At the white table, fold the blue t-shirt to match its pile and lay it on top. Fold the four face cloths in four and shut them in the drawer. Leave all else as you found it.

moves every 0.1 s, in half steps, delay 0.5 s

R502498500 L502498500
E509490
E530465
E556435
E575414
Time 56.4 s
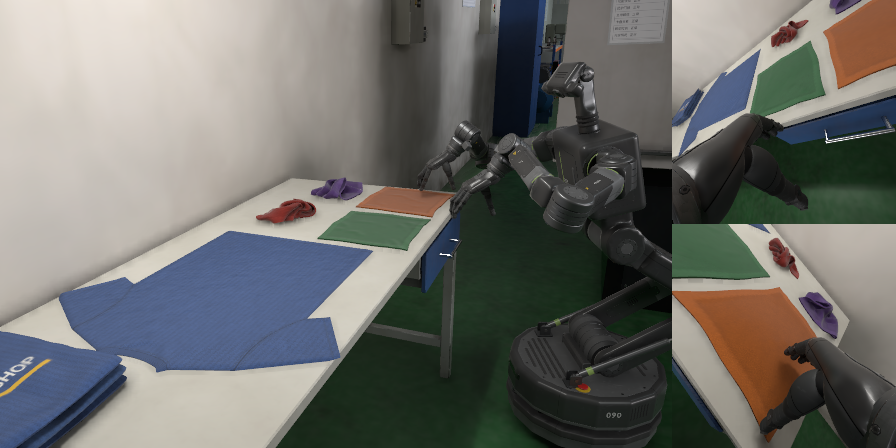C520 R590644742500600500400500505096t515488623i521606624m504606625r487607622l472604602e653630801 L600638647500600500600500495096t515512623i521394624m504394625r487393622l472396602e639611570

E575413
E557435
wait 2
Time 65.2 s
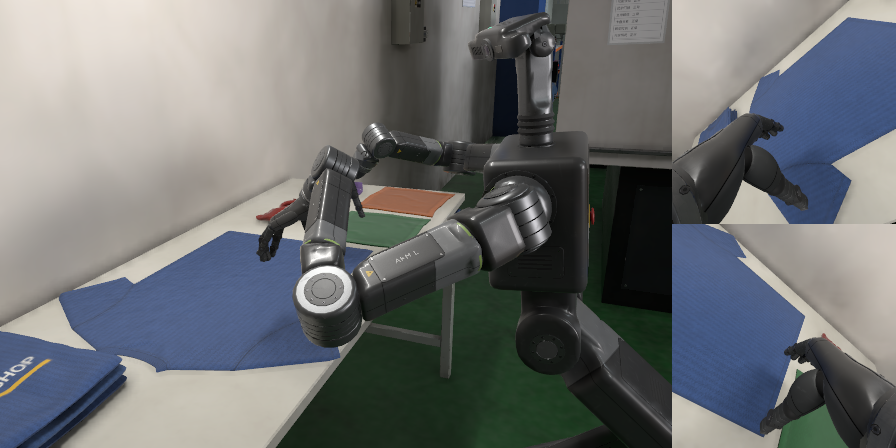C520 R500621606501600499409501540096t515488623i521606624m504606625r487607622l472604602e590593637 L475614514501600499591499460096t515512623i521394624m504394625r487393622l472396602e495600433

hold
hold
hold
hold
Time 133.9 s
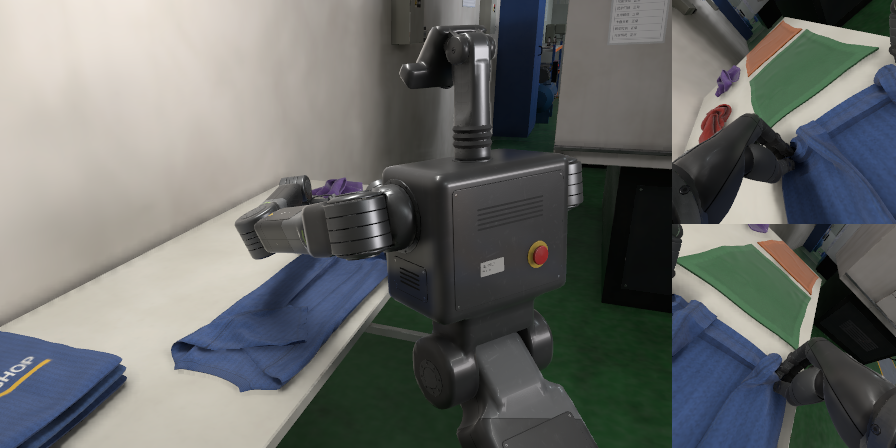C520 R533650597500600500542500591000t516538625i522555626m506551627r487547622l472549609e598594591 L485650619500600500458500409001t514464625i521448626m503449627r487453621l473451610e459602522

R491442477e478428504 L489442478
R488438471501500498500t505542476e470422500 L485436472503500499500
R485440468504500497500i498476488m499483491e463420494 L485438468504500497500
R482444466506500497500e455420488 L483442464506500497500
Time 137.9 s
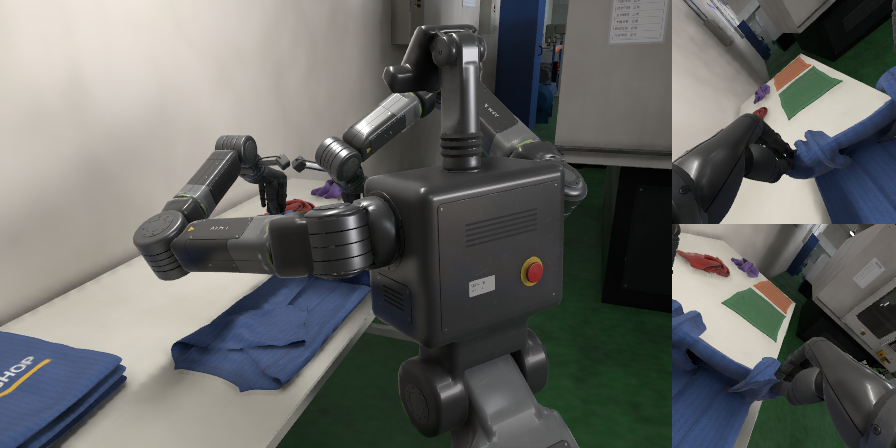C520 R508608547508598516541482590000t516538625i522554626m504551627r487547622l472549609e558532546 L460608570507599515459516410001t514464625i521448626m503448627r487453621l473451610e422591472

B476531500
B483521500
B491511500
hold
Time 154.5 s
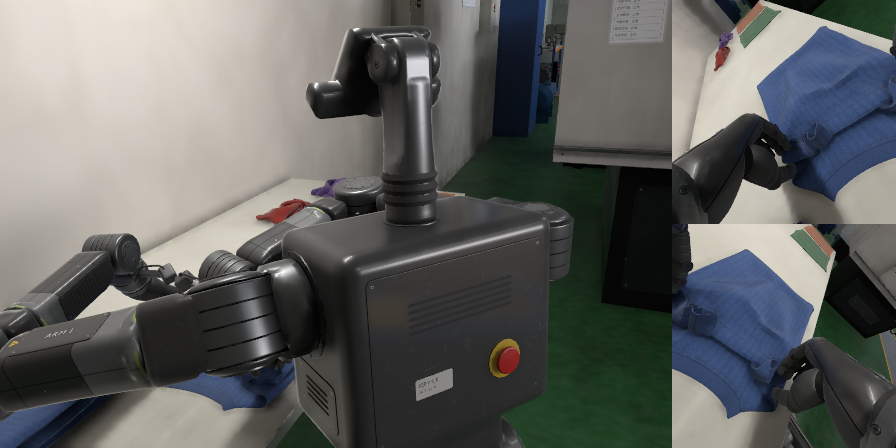C520 R463640456496599490541511590020t515529625i521564625m504564625r487565622l472566609e510580491 L416640481496600491459490409020t515471624i522436625m504436625r487435622l472434610e390598389

hold
hold
R503498499
hold
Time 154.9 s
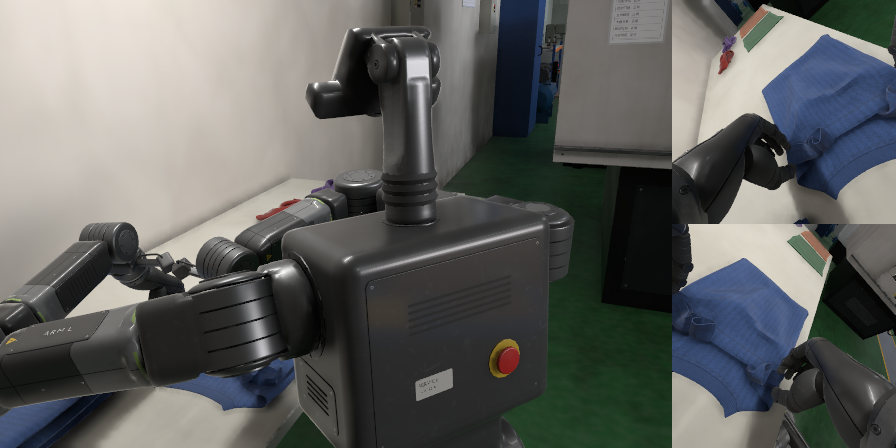C520 R463634457496600491541509591020t515529625i521564625m504564625r487565622l472566609e509577490 L416634481496600492459492409020t515471624i521435625m504436625r487435622l472434610e390596389

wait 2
R511494519t500495500i500505500m500505500r500505500l500505500e511476510 L511494517t500505500i500495500m500494500r500495500l500494500
R520492540t500490500i500510500m500511500r500510500l500511500e525456522 L520490535t500511500i500489500m500489500r500489500l500489500
R530488567t500490500i500510500r500510500 L532488559
R537488585 L539488577497500501500m500494500l500494499
R542490594497500501500 L545488586496500503500e525498596
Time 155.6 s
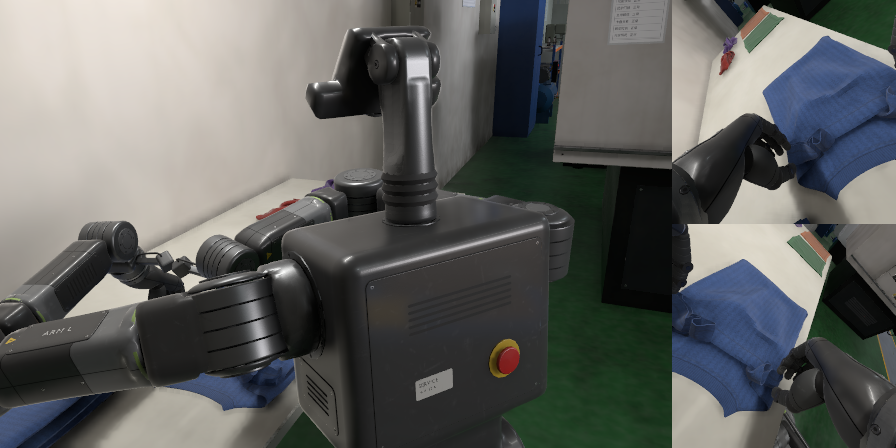C520 R463634457496600491541509591020t515529625i521564625m504564625r487565622l472566609e510577490 L416634481497600492459492409020t515471624i521435625m504436625r487435622l472434610e390596389

R541492595e575458543 L545492588496500503500e531494597
R542494594497500501500e574434531 L545494586496500503500e537494593
R542492594497500501500e573446529 L544496586e544494593
R543496592496500503500e580478532 L543496587496500503500
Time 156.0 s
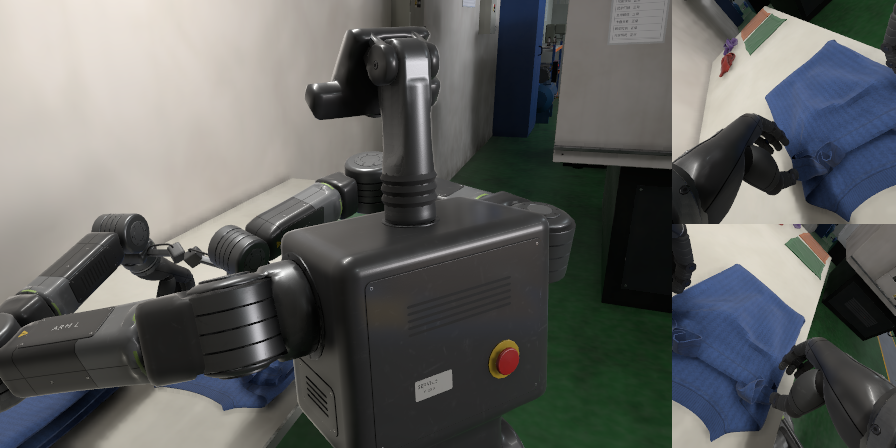C520 R467633466496600492541509591039t515520625i521574625m504574625r487574622l472576609e515571495 L420633489497600492459491409040t515480624i521425625m504426625r487425622l472424610e391597397

R542498594496500503500 L544498590496500503500
R544502594494500503500 L547502592495500504500
R542508594494500503500 L545508591493500505500
R540520588494500503500 L544520586493500505500
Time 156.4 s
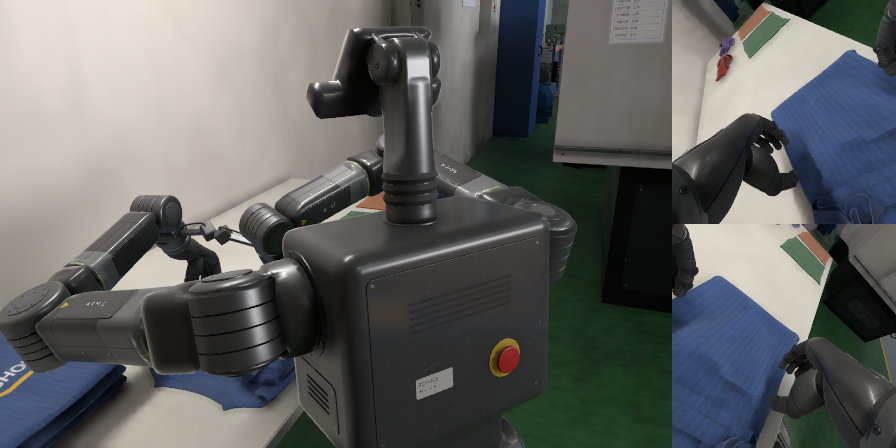C520 R475632486495599489541512590042t515519625i521575625m504575625r487576622l472577609e530562504 L429632507495599489459488410042t515482624i521425625m504425625r487424622l472422609e397596417

R537532577494500504500 L539532577494500504500
R525542551 L525542551
R512544520 L510544523
R501526503500500500500 L499528502502500501500
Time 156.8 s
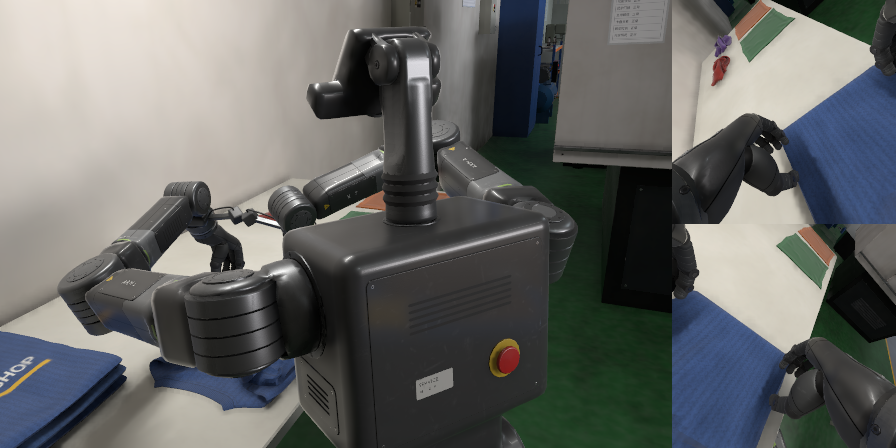C520 R483632505494599485541516590042t515519625i521575625m504575625r487576622l472577609e546560511 L437632526494599485459483410042t515482624i521425625m504425625r487424622l472422609e409594436

R497508496 L497510496
hold
hold
hold
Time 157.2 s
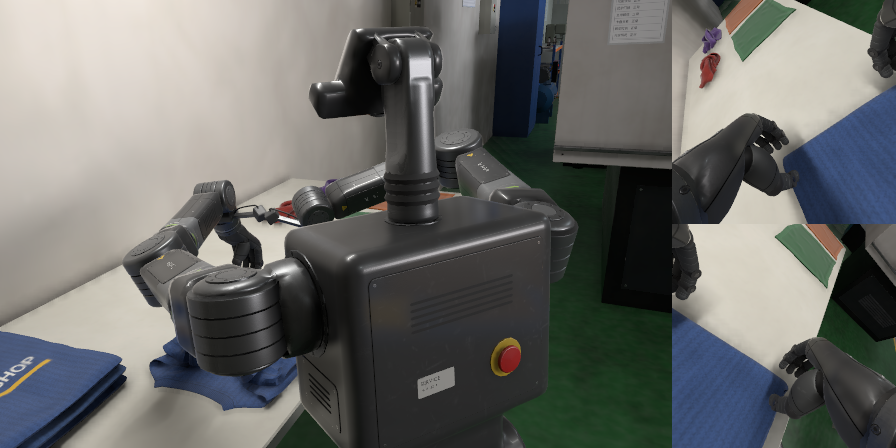C520 R489639519492598481540521589042t515519625i521575625m504575625r487576622l472577609e558565514 L444639540492598480459478411042t515482624i521425625m504425625r487424622l472422609e427592452

hold
hold
R499498497
R496498498
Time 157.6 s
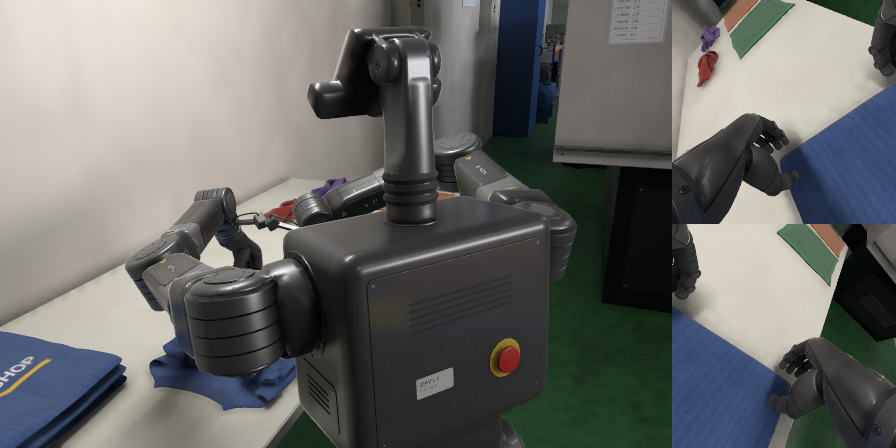C520 R489642519492598481540521589042t515519625i521575625m504575625r487576622l472577609e558567514 L444642540491598481459479411042t515482624i521425625m504425625r487424622l472422609e428593452

L500498496
hold
L499498497
hold
R501504498 L502504496
R500516496 L500516496
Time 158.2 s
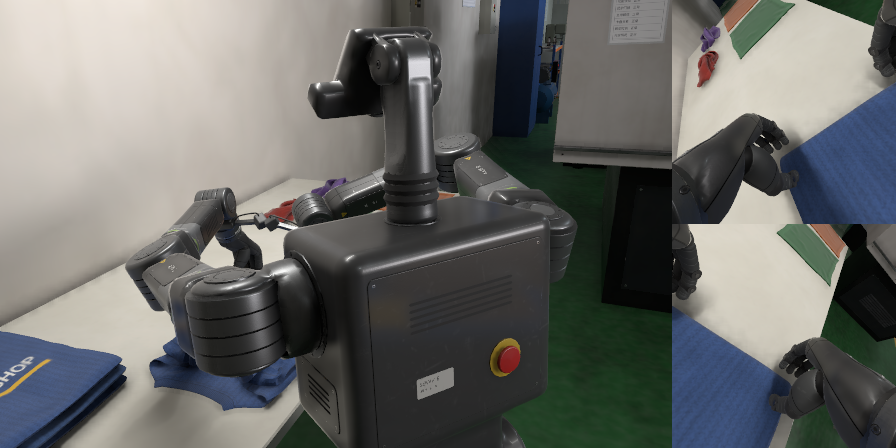C520 R489642519492598481540521589042t515519625i521575625m504575625r487576622l472577609e558567514 L444642540491598481459479411042t515482624i521425625m504425625r487424622l472422609e428593452

R498528495 L499526493
R498532495500502500500 L497530492
R500528496 L498524495502500501500
R500516496 L500514496
R500506496 L500506496
